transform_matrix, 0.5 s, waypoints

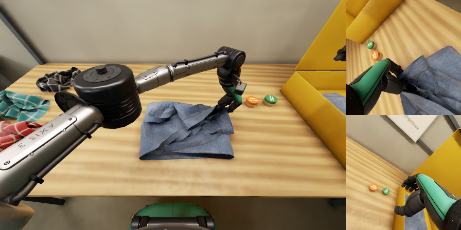R 448 -453 1107, 20 -4 -98, 96 -18 20, 60, tips 15 10 125, 21 84 126, 4 84 126, -12 84 122, -28 87 109. L 489 -195 882, 1 34 -94, 0 94 34, 2, tips 16 -40 123, 21 -57 126, 4 -57 125, -13 -51 122, -27 -53 109. Base. Head 0 42. Camera 145 0 1273, 64 0 -77, 0 -100 0
right matrix: 0.179 0.964 0.195 0.448 0.984 -0.175 -0.037 -0.453 -0.002 0.199 -0.980 1.107; gripper: 0.060; thumb: 0.015 0.010 0.125; index: 0.021 0.084 0.126; middle: 0.004 0.084 0.126; ring: -0.012 0.084 0.122; little: -0.028 0.087 0.109
left matrix: -1.000 -0.001 0.007 0.489 0.001 0.940 0.342 -0.195 -0.007 0.342 -0.940 0.882; gripper: 0.002; thumb: 0.016 -0.040 0.123; index: 0.021 -0.057 0.126; middle: 0.004 -0.057 0.125; ring: -0.013 -0.051 0.122; little: -0.027 -0.053 0.109
base: 0.000 0.000 0.000
head: -0.001 0.731

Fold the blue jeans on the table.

right matrix: 0.179 0.964 0.196 0.447 0.984 -0.175 -0.037 -0.453 -0.002 0.199 -0.980 1.107; thumb: 0.015 0.009 0.125; middle: 0.004 0.085 0.126; little: -0.028 0.086 0.109
left matrix: -1.000 0.001 -0.001 0.489 0.001 0.955 0.296 -0.197 0.001 0.296 -0.955 0.883; gripper: 0.011; thumb: 0.015 -0.032 0.125; index: 0.021 -0.062 0.126; middle: 0.004 -0.062 0.125; ring: -0.012 -0.061 0.121; little: -0.027 -0.061 0.109
